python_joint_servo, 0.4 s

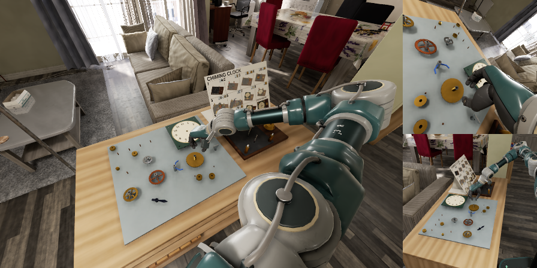R joints 71 100 -99 122 57 -31 31, 394 -377 98, -1 0 -100, 99 14 -1, 30, tips 15 25 124, 23 69 126, 7 69 125, -10 40 66, -22 39 60. Torso joints 657. Base. Head -49 47. Camera 104 -65 648, 45 -51 -73, -75 -66 0
arm.servo_j([1.240, 1.738, -1.732, 2.122, 0.996, -0.542, 0.539])
arm.gripper.move(0.030)
arm.move_thumb(0.015, 0.025, 0.124)
arm.move_index(0.023, 0.069, 0.126)
arm.move_middle(0.007, 0.069, 0.125)
arm.move_ring(-0.010, 0.040, 0.066)
arm.move_little(-0.022, 0.039, 0.060)
torso.move(0.657)
base.move(0.000, 0.000, 0.000)
head.move(-0.849, 0.822)

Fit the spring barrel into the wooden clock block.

arm.servo_j([1.223, 1.670, -1.755, 2.116, 0.908, -0.528, 0.610])
arm.move_thumb(0.015, 0.024, 0.124)
arm.move_ring(-0.010, 0.040, 0.065)
arm.move_little(-0.021, 0.039, 0.060)
head.move(-0.847, 0.822)
